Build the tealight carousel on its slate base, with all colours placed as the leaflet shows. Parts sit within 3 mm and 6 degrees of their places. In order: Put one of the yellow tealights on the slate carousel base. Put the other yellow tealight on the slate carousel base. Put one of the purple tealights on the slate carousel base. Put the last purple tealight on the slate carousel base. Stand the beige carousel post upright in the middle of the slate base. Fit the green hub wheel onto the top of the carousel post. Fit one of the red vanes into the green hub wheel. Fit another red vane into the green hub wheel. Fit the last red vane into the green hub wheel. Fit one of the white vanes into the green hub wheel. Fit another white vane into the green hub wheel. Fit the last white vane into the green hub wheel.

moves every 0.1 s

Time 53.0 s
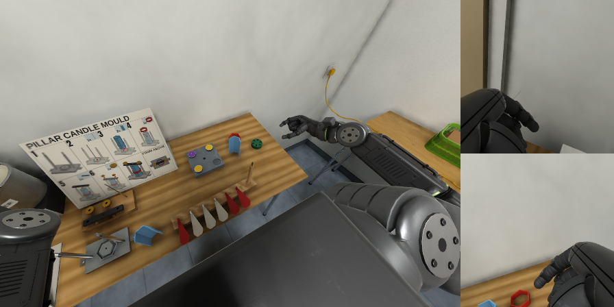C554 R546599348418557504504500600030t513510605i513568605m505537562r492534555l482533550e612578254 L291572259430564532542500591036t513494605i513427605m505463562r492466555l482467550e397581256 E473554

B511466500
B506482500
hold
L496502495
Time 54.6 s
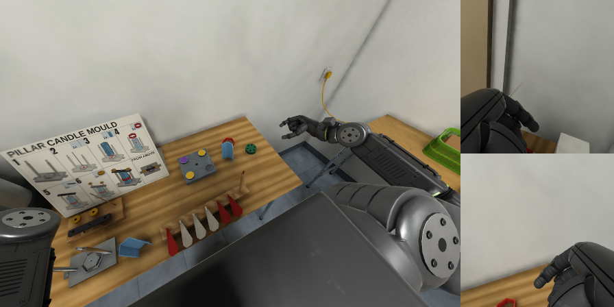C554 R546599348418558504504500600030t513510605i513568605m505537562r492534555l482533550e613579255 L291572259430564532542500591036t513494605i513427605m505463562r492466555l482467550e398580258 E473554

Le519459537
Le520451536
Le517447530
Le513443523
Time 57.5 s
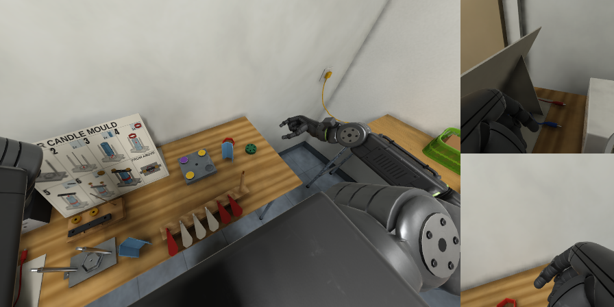C554 R546599348418558504504500600030t513510605i513568605m505537562r492534555l482533550e613579255 L307611262444579525541500591036t513494605i513427605m505463562r492466555l482467550e410545275 E473554

L509559496e499542499
L504559491e497548495
L501558487e495551491
L499556484e495549488
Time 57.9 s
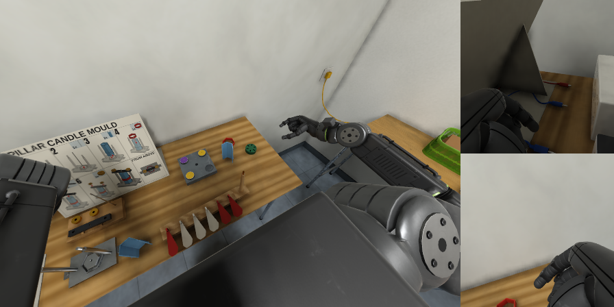C554 R546599348418558504504500600030t513510605i513568605m505537562r492534555l482533550e613579255 L309631259444579525541500591036t513494605i513427605m505463562r492466555l482467550e409560274 E473554

L498547484
L498533487
L499518492
L500508496
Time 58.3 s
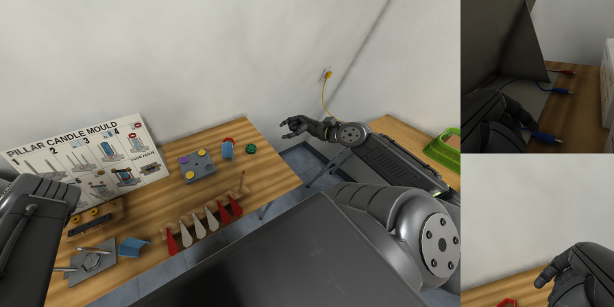C554 R546599348418558504504500600030t513510605i513568605m505537562r492534555l482533550e613578255 L308641256444579525541500591036t513494605i513427605m505463562r492466555l482467550e408570271 E473554

hold
hold
L500501499i500502500
L498505498t500499500
L496512496t500494500i501507500m500500499r500500499l500500499
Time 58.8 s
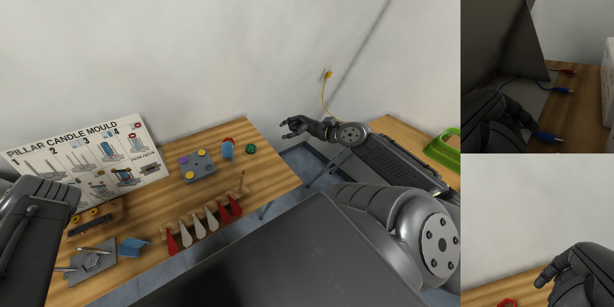C554 R546599348418558504504500600030t513510605i513568605m505537562r492534555l482533550e613578255 L308642256444579525541500591036t513494605i513429605m505463562r492466555l482467550e408571270 E473554

L491525494t500499500i500502500m501500500r500500501l500500501
L486537494501500499500t500499500i500503500r500500501l500500501
L484539496t500500499i500498500r500500501
L485534499
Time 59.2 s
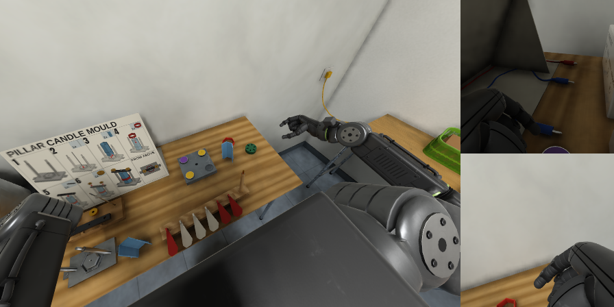C554 R546599348418558504504500600030t513510605i513568605m505537562r492534555l482533550e613578255 L304651254444579525541500591031t513492605i513432605m506463562r492466556l482467551e404581263 E473554

L489524501500501500500t500499500m499500500l500500499
L493515501
L496507501
hold
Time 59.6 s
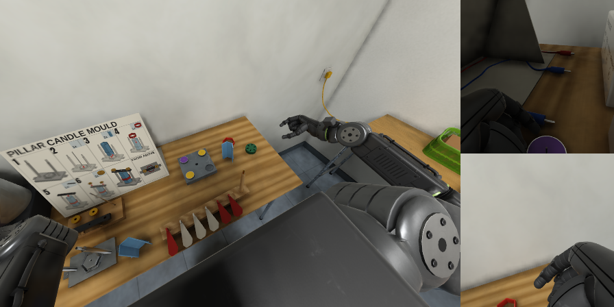C554 R546599348418558504504500600030t513510605i513568605m505537562r492534555l482533550e613578255 L301658255445579525541500591031t513491605i513430605m505463562r492466556l482467550e401588255 E473554

hold
Lt500497500i500503500
Lt500495500i500505500
hold
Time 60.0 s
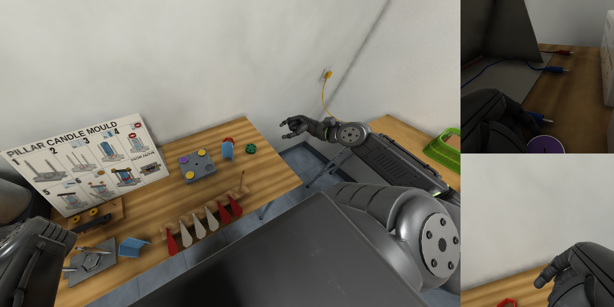C554 R546599348418558504504500600030t513510605i513568605m505537562r492534555l482533550e613578255 L301658255445579525541500591026t513488605i513434605m505463562r492466556l482467550e400588254 E473554

Lt499496500i499505500
Lt499496500i499505500
Lt500496500i500504500
Lt500499500i501500500
